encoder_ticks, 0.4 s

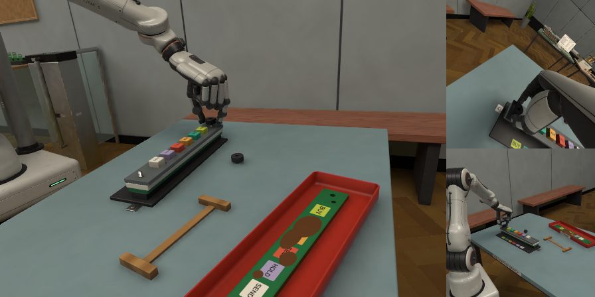R joints -52 13 108 -51 42 57, 484 439 927, 0 0 -100, 98 22 0, 18, tips 21 38 177, 22 91 179, 10 64 90, -14 60 80, -31 59 72. Torso joints 438. Base. Camera 1041 -253 1182, -56 74 -37, 82 57 -9
1452,2194,3275,1466,2528,2697,18,21,38,177,22,91,179,10,64,90,-14,60,80,-31,59,72,438,0,0,2048

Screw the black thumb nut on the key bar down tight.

1453,2188,3283,1467,2525,2695,29,21,31,177,22,102,179,9,62,103,-14,58,88,-30,57,80,438,0,0,2048
